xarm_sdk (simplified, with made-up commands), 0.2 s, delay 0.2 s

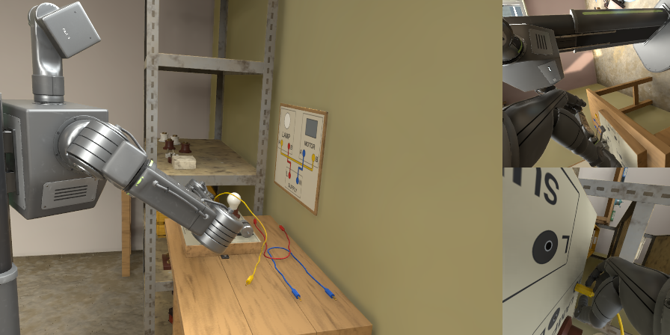R 583 15 52, 83 -14 -54, 17 99 0, 8, tips 14 25 90, 15 54 92, 5 36 59, -9 35 51, -18 33 46. L 348 228 166, 52 -62 -58, 76 65 -1, 81, tips 13 10 103, 18 -89 104, 3 -90 105, -11 -90 102, -24 -88 86. Base. Camera -267 -942 492, 71 67 -21, 69 -72 7
right.set_servo_cartesian([583.4, 14.7, 51.6, -179.9, 57.2, 170.2])
right.set_gripper_position(85)
right.move_thumb(13.8, 24.6, 90.4)
right.move_index(15.0, 54.5, 91.6)
right.move_middle(5.5, 36.0, 59.3)
right.move_ring(-8.7, 34.6, 51.0)
right.move_little(-18.3, 33.1, 46.2)
left.set_servo_cartesian([348.5, 227.9, 166.3, -179.3, 54.6, 130.8])
left.set_gripper_position(850)
left.move_thumb(12.6, 10.4, 103.3)
left.move_index(17.7, -89.1, 104.2)
left.move_middle(3.4, -89.5, 105.2)
left.move_ring(-10.5, -90.1, 102.1)
left.move_little(-23.7, -87.9, 85.7)
base.move(0.0, 0.0, 0.0)

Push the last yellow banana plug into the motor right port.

right.set_servo_cartesian([575.1, 11.3, 59.0, -179.2, 56.2, 171.3])
right.set_gripper_position(84)
right.move_thumb(13.9, 24.7, 90.5)
right.move_middle(5.5, 36.2, 62.8)
right.move_ring(-8.6, 34.5, 54.3)
right.move_little(-18.1, 32.8, 47.8)
left.set_servo_cartesian([347.1, 218.9, 166.4, -178.0, 54.8, 131.9])
base.move(-0.1, 0.0, 0.0)
